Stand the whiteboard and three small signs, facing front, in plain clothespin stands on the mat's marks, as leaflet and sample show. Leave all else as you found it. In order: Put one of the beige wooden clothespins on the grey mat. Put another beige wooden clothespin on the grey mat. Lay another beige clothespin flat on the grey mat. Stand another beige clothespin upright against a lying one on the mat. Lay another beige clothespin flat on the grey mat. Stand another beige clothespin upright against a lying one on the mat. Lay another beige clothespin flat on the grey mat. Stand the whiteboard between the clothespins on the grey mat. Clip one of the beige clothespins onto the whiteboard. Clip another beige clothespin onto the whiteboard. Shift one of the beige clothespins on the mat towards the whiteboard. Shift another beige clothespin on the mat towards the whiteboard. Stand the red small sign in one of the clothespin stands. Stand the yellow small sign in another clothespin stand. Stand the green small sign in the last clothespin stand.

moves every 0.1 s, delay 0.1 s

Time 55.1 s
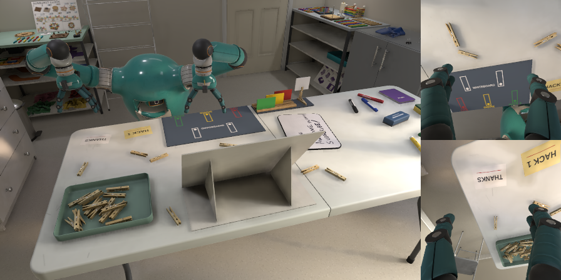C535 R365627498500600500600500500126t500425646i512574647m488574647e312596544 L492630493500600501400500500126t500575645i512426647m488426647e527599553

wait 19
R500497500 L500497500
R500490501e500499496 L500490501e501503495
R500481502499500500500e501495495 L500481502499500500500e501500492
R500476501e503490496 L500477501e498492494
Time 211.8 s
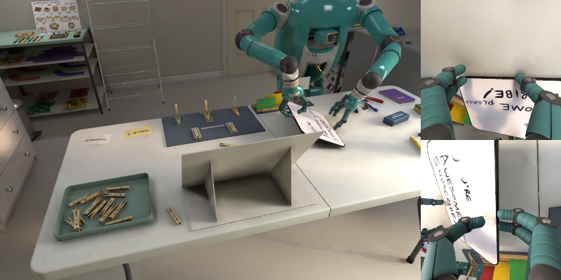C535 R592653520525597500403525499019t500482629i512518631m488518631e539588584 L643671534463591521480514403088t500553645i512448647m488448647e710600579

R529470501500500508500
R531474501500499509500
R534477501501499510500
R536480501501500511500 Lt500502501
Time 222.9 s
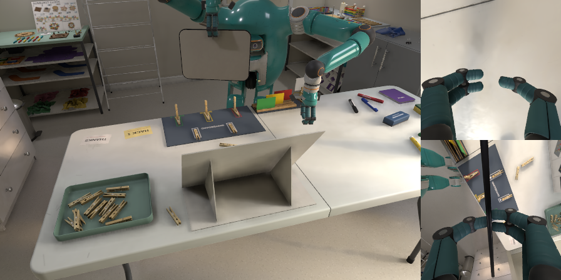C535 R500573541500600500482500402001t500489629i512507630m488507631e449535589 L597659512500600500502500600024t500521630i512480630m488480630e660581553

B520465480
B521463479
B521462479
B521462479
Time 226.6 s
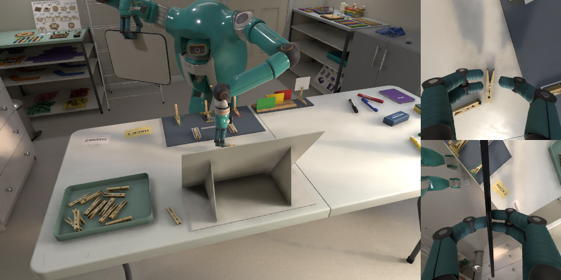C535 R421573543500600500462500408001t500489629i512507630m488507631e379535602 L508673497500600500524500597024t500521630i512480630m488480630e574589522

L499504501
L499505501
L500506500
L500506500
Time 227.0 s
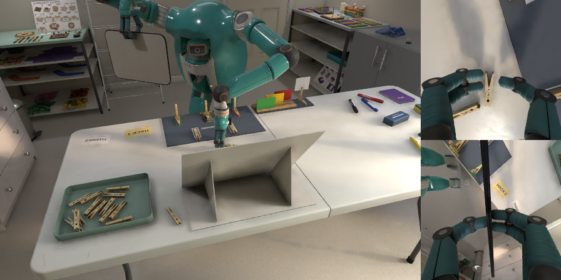C535 R421573543500600500462500408001t500489629i512507630m488507631e379535602 L508675497500600500524500597024t500521630i512480630m488480630e573590522

L500506501
L500505500
L500505500
L500500500
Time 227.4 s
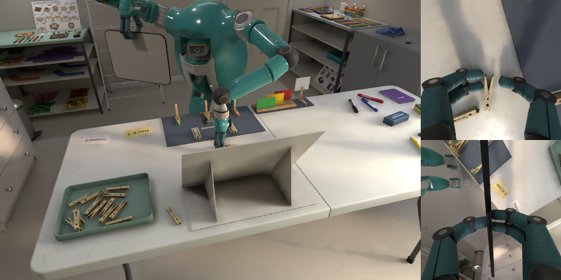C535 R421573543500600500462500408001t500489629i512507630m488507631e379535602 L508677497500600500524500597024t500521629i512480630m488480630e573591522

hold
hold
hold
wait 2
Lt500497500i500503500m500503500
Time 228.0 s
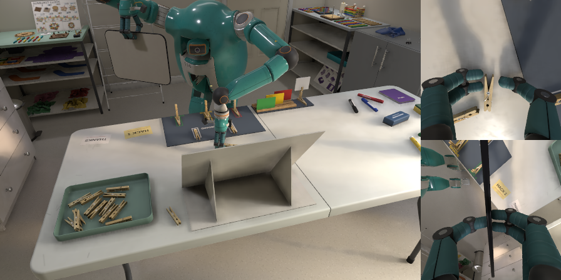C535 R421573543500600500462500408001t500489629i512507630m488507631e379535602 L508677497500600500524500597023t500521629i512480630m488480630e573591522

Lt500495500i500505500m500505500
Lt500495500i500505500
Li500505500m500505500
Lt500497500i500505500m500505500
Li500505500m500505500
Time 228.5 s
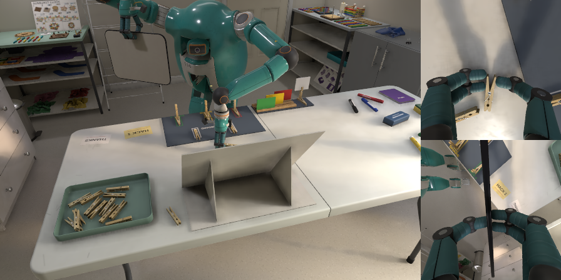C535 R421573543500600500462500408001t500489629i512507630m488507631e379535602 L508677497500600500524500597013t500516629i512486631m488486631e573591522

Lt500501500i500501500m500501500
Lt500499499i500501499m500501499
Lt500497497i500502498m500502498
Lt500495497i500504498m500504498
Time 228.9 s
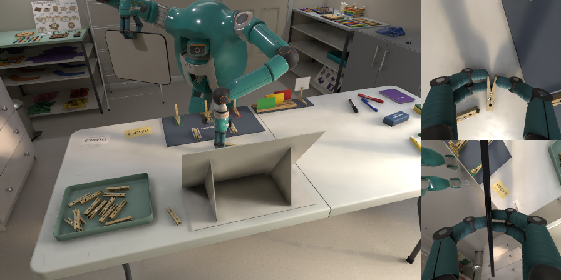C535 R421573543500600500462500408001t500489629i512507630m488507631e379535602 L508677497500600500524500597011t500516629i512488630m488487630e573591522

hold
hold
L500492500t500495498i500504498
L500483500t500491496i500507497m500507497
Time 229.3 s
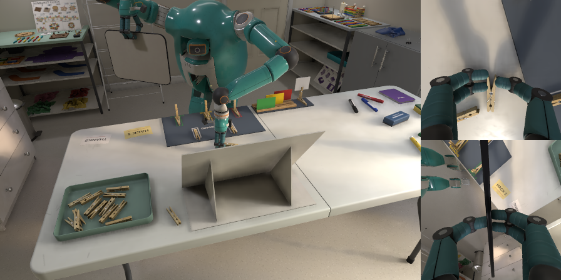C535 R421573543500600500462500408001t500489629i512507630m488507631e379535602 L508676497500600500524500597010t500515628i512488630m488488630e573590522

L500475500500497501500t500488493i500511494m500510494
L500471500501492502500t500488493m500511494
Rt500516490i500485490 L501469500504481506500t500488494i500511495m500511495
L502469499507470510500t500489494
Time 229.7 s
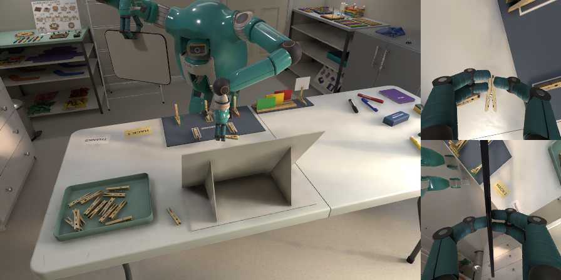C535 R421573543500600500462500408001t500489629i512507630m488507631e379535602 L508665497497600501515499599004t500512628i512492629m488490629e576586522

L502469500510465512500t500489494m500511495
L500470501512465512500t500488493
L497471505515465513500
L493473509517466513500
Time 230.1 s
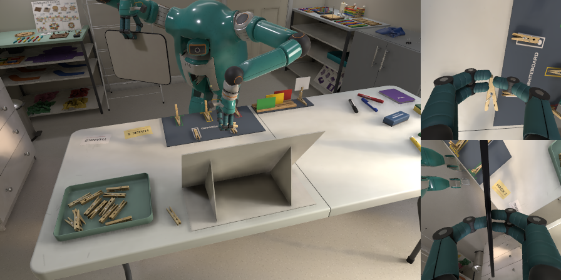C535 R421573543500600500462500408001t500489629i512507630m488507631e379535602 L508652497477597510465483592003t500511629i512492630m488490630e584580526

L489479513520467513500t500487492i500510495m500513493
L485486517523468514500e514495510
L483492520526469514500i500510494
L482496522529471514500t500485490i500512493m500514492
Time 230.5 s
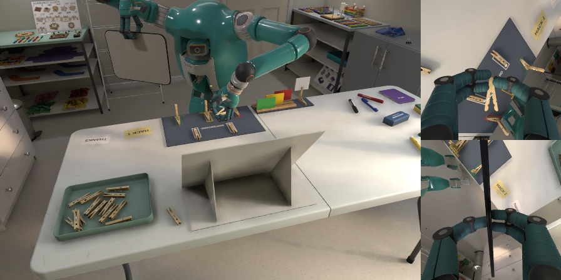C535 R421573543500600500462500408001t500489629i512507630m488507631e379535602 L500643505447582522432444548003t500511629i512492630m488491631e592577531

L482499523531474513500t500484488i500513492m500516490
L481500522533476512500t500483487i500514491m500516489
L480500522535478511500t500484488i500513491m500515490
L481500523536480510500t500486490i500511493m500514491
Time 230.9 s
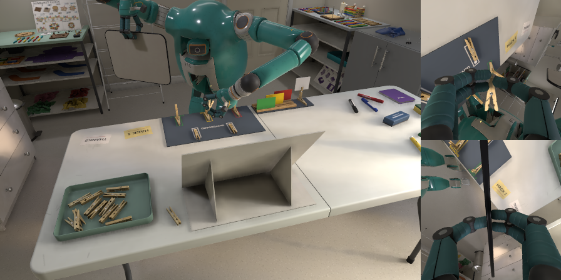C535 R421573543500600500462500408001t500489629i512507630m488507631e379535602 L491642515424557532437423488003t500511629i512493630m488491631e595583534

L480500523537482508500t500487491i500510494m500513492
L480499523538485507500
L480499523538488505500
L480500523539490504500t500485490i500512493m500514491e492526501
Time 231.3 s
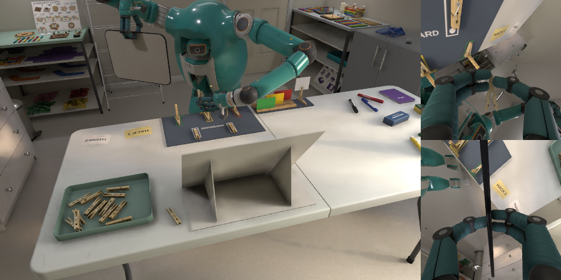C535 R421573543500600500462500408001t500489629i512507630m488507631e379535602 L482641525411528537454441434003t500511629i512493630m488491631e595595536

L478500522539493502500t500487491i500510494m500513492
L478500521538495501500t500485490i500512493m500514491
L476500520534497500500t500487491i500510494m500513492
L475500518528498499500t500485490i500511493m500514491
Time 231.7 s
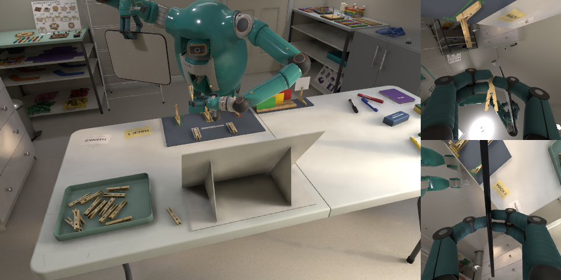C535 R421573543500600500462500408001t500489629i512507630m488507631e379535602 L472640535408505538461486409003t500511629i512493630m488491631e590606536

L473499517516499499500t500486490
L473499515505500500500t500488492i500509494m500512492
L472500514
L471500513
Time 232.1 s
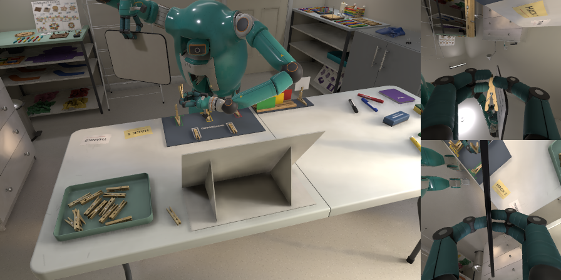C535 R421573543500600500462500408001t500489629i512507630m488507631e379535602 L462640541408500538462500408003t500511629i512493630m488491631e584611535

L472500512
L472500512
L471500512
L471500512
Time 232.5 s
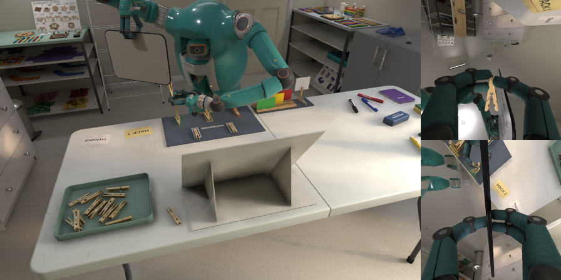C535 R421573543500600500462500408001t500489629i512507630m488507631e379535602 L448640547408500538462499408003t500511629i512493630m488491631e572618532

L471501512
L471500512
L472500512
L472500512
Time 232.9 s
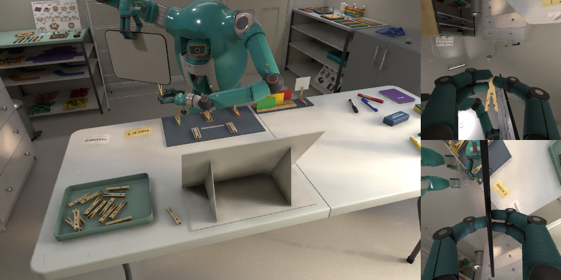C535 R421573543500600500462500408001t500489629i512507630m488507631e379535602 L435640552408500538462499408003t500511629i512493630m488491631e561622531

L472500512
L471500512
L471500512
L471500512
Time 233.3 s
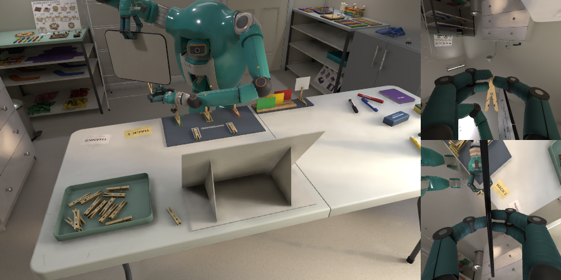C535 R421573543500600500462500408001t500489629i512507630m488507631e379535602 L422640557408500538462499408003t500511629i512493630m488491631e549625530

L471500512
L472500512
L475499511
L478500510
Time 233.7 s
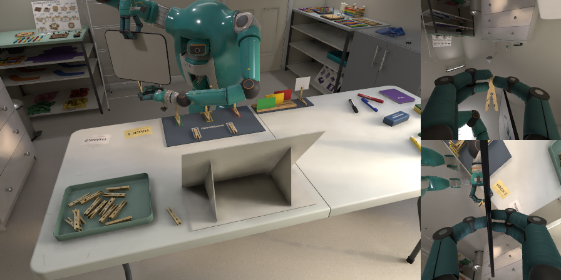C535 R421573543500600500462500408001t500489629i512507630m488507631e379535602 L410640562408500538462499408003t500511629i512493630m488491631e537627532

L484500507
L490500504
L496500502
hold
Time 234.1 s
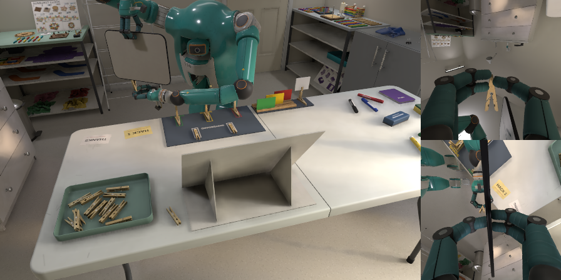C535 R421573543500600500462500408001t500489629i512507630m488507631e379535602 L405640564408500538462499408003t500511629i512493630m488491631e532627533

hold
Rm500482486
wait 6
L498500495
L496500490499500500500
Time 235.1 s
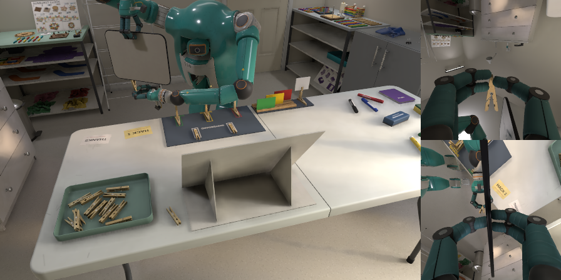C535 R421573543500600500462500408001t500489629i512507630m488507631e379535602 L405640563408500538462499408003t500511629i512493630m488491631e532627533

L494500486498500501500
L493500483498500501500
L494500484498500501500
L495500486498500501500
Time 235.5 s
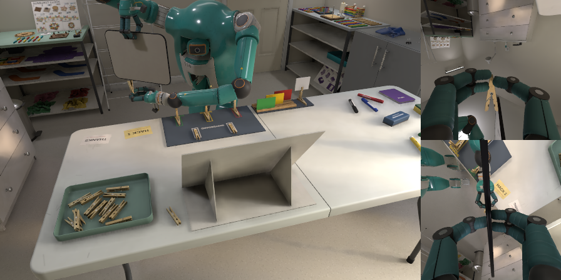C535 R421573543500600500462500408001t500489629i512507630m488507631e379535602 L402640557408500538462496408000t500508628i512497628m488492630e529625532

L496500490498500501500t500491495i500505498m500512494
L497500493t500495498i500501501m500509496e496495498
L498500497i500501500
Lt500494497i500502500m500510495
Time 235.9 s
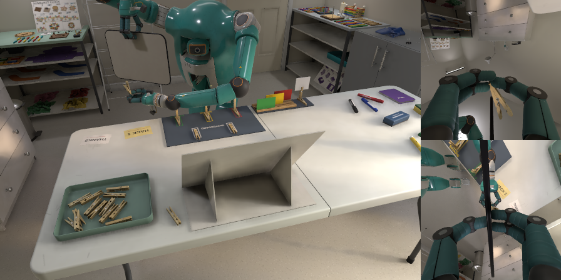C535 R421573543500600500462500408001t500489629i512507630m488507631e379535602 L401640553408500538462494408000t500509629i512499628m488492630e528624531

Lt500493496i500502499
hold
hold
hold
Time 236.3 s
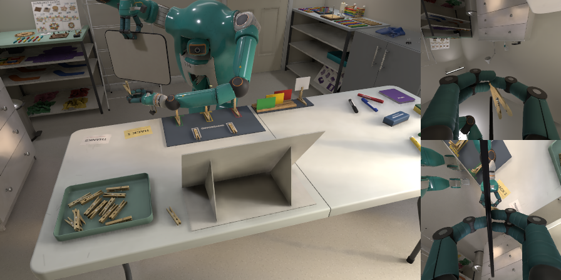C535 R421573543500600500462500408001t500489629i512507630m488507631e379535602 L401640553408500538462494408000t500508629i512499628m488492631e528624531

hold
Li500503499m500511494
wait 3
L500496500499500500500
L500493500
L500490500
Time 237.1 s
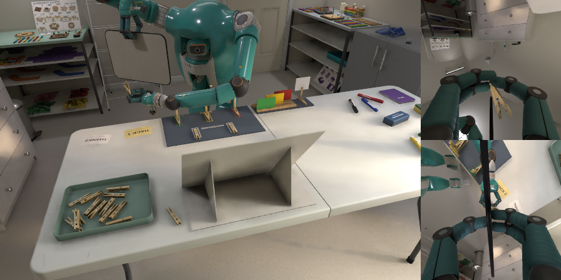C535 R421573543500600500462500408001t500489629i512507630m488507631e379535602 L401640553408500538462494408000t500509629i512500628m488492631e528623531

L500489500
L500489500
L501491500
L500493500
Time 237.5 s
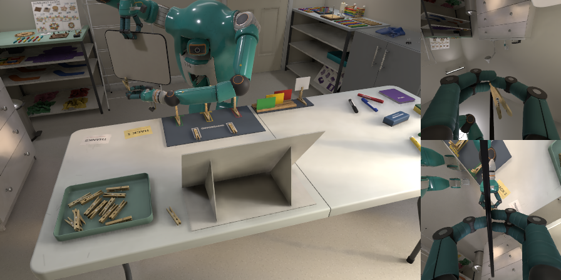C535 R421573543500600500462500408001t500489629i512507630m488507631e379535602 L401635554408501538462494408000t500509629i512500628m488492631e528621529

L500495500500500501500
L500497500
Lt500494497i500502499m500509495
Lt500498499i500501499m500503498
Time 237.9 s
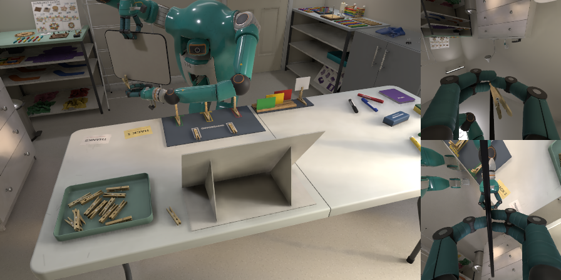C535 R421573543500600500462500408001t500489629i512507630m488507631e379535602 L401633554408500538462493408000t500509629i512500628m488492631e529620528

Lt500501500i500499500m500499500
Lt500502500i500498500m500498500
Lt500502498i500496500m500499498
Lt500502498i500495500m500499498
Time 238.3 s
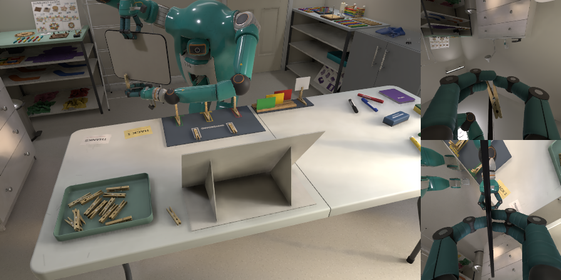C535 R421573543500600500462500408001t500489629i512507630m488507631e379535602 L401633553408500538462493408003t500513631i512499628m488487633e528620528

Lt500510500i500484502m500491498
Lt500512501i500484502m500490498
Lt500507500m500494499
Lt500501499m500499500
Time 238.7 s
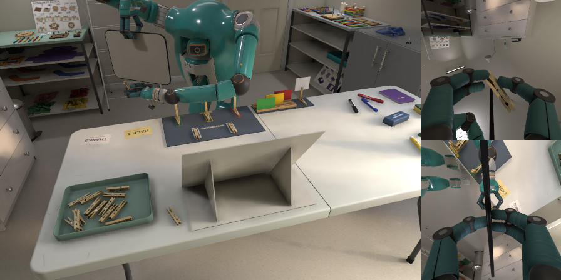C535 R421573543500600500462500408001t500489629i512507630m488507631e379535602 L401633554408500538462493408020t500521630i512486630m488481630e528620528

Lt500498499
Lt500498500
hold
Li500499500
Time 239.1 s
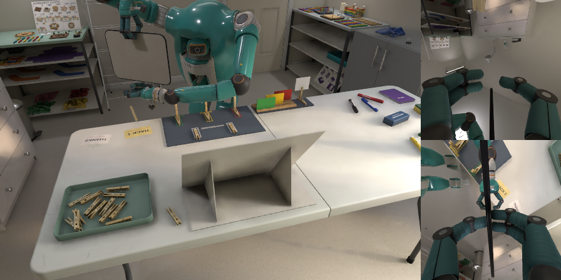C535 R421573543500600500462500408001t500489629i512507630m488507631e379535602 L401633554408500538462493408024t500521629i512481630m488480630e528620528

hold
hold
hold
hold
